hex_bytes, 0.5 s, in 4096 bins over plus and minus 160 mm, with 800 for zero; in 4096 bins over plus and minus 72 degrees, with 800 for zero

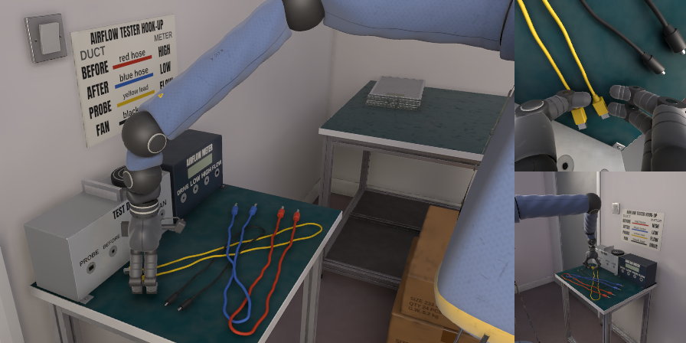R -239 682 874, -4 100 -3, 10 -2 -99, 27, tips 0 -26 159, 15 24 160, -15 23 160. Camera 685, 1 42 91, 100 -1 0

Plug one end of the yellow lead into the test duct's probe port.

8007F37F6800800800EAD8008307FF8007977FC800797801
